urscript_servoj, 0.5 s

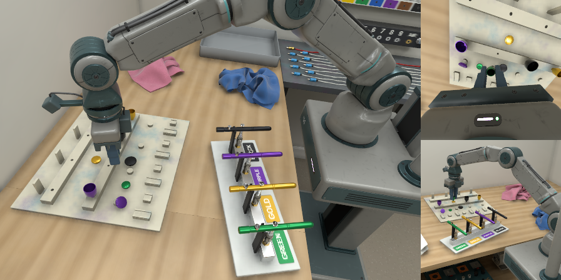R joints -20 53 9 60 -8 67 7, 663 276 879, 0 0 -100, 36 -93 0, 18. Torso joints 453. Base. Camera 441 654 1341, 3 -72 -70, -99 -13 9
servoj([-0.3516, 0.9242, 0.1571, 1.0487, -0.1344, 1.1733, 0.1295])
rq_move(213)
set_torso([0.453])
set_base([0.000, 0.000, 0.0000])

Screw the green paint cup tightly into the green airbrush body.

servoj([-0.3060, 0.7667, 0.3832, 1.3460, -0.2925, 1.0858, -0.6294])
rq_move(255)
set_base([0.000, 0.000, -0.0002])
